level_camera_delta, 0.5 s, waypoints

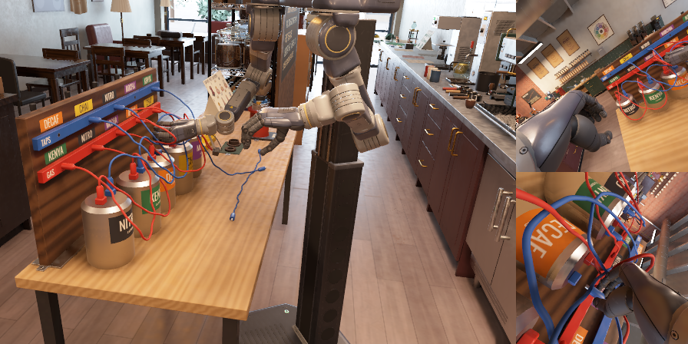R -327 470 1474, -90 13 42, -41 7 -91, 10, tips 17 36 125, 21 63 127, 3 60 126, -13 54 122, -28 55 109. L 11 335 998, -46 88 14, 88 47 -9, 26, tips 15 -26 124, 21 -67 125, 4 -67 125, -12 -68 122, -28 -69 109. Base. Camera 734, 2 37 93, 100 -4 0

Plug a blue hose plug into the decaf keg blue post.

R501520498504500504490t502531486i499479492m501490495r500499500l500500500 L500500500500500500501t500500500i500499500m500500500r500500500l500500500 B500500500
